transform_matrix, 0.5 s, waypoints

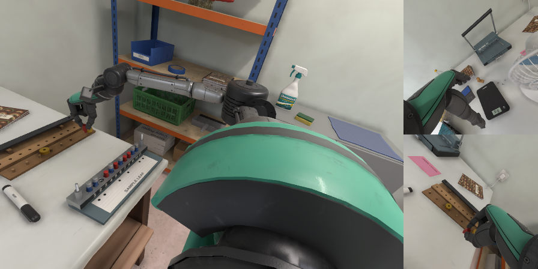R 569 -473 847, 6 -1 -100, 99 12 6, 1, tips 15 35 124, 17 57 126, 7 44 67, -10 41 59, -21 39 54. L 516 242 1132, 0 0 -100, -100 0 0, 96, tips 15 12 123, 21 -106 124, 4 -106 125, -13 -107 122, -28 -104 102. Base. Head -72 30. Camera 129 -86 1225, 15 -82 -55, -93 -31 22
right matrix: -0.116 0.992 0.058 0.569 0.993 0.116 -0.009 -0.473 -0.016 0.056 -0.998 0.847; gripper: 0.001; thumb: 0.015 0.035 0.124; index: 0.017 0.057 0.126; middle: 0.007 0.044 0.067; ring: -0.010 0.041 0.059; little: -0.021 0.039 0.054
left matrix: 0.000 -1.000 0.002 0.516 -1.000 0.000 0.000 0.242 0.000 -0.002 -1.000 1.132; gripper: 0.096; thumb: 0.015 0.012 0.123; index: 0.021 -0.106 0.124; middle: 0.004 -0.106 0.125; ring: -0.013 -0.107 0.122; little: -0.028 -0.104 0.102
base: 0.000 0.000 0.000
head: -1.255 0.524

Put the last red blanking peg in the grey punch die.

right matrix: -0.269 0.962 0.049 0.462 0.963 0.269 0.014 -0.397 0.000 0.050 -0.999 0.847; gripper: 0.000; thumb: 0.016 0.044 0.122; index: 0.017 0.049 0.123; middle: 0.007 0.044 0.063; ring: -0.010 0.042 0.057; little: -0.021 0.041 0.052
left matrix: 0.000 -1.000 0.003 0.516 -1.000 0.000 0.000 0.242 0.000 -0.003 -1.000 1.132
head: -1.254 0.524
